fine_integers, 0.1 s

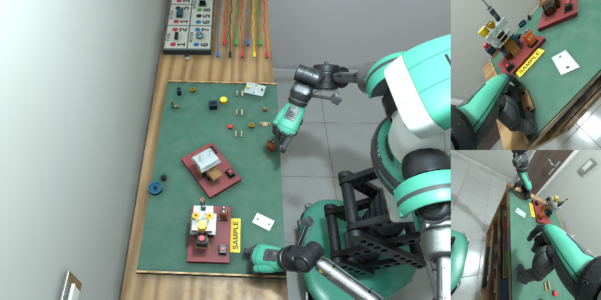R 377 -80 126, -2 0 -100, 51 86 -1, 39, tips 15 10 115, 15 84 116, 6 43 75, -10 40 66, -21 39 60. L 460 269 9, -1 -3 -100, -96 29 0, 33, tips 15 -14 109, 16 -79 109, 6 -44 74, -10 -40 66, -21 -39 59. Base. Camera 559 662 1157, 2 -57 -82, -100 -2 0
37676,-8036,12619,-8180,-30138,93,3911,1532,966,11510,1520,8434,11636,616,4321,7468,-1023,4038,6639,-2117,3893,5964,46008,26941,887,18592,-25017,214,3283,1499,-1355,10892,1576,-7923,10922,626,-4354,7408,-960,-3993,6643,-2110,-3908,5948,0,0,0

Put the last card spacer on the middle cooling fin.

37829,-8038,12565,-8177,-30124,103,3934,1523,926,11520,1521,8386,11619,629,4334,7400,-1031,4068,6565,-2088,3882,5968,46188,26903,575,18598,-25010,272,2767,1578,-1699,10645,1582,-7641,10766,627,-4368,7392,-962,-3995,6657,-2084,-3917,5914,15,0,-6
